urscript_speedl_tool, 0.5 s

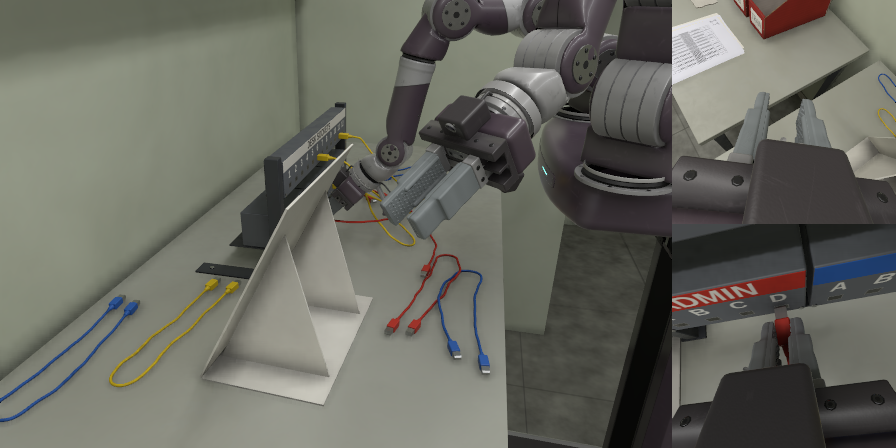R -35 475 1094, -67 71 19, 26 -1 97, 14. L 66 199 459, -70 53 -48, -56 1 83, 29. Base. Camera 563, 0 41 91, 100 1 0

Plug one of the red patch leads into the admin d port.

speedl(in_tool([0.012, -0.001, 0.011, 0.00, 0.00, 0.00]), a=5) # right
rq_move(255) # right
speedl(in_tool([0.000, -0.003, -0.003, 0.00, 0.00, 0.00]), a=5) # left
rq_move(177) # left
set_base([0.000, 0.000, 0.000])
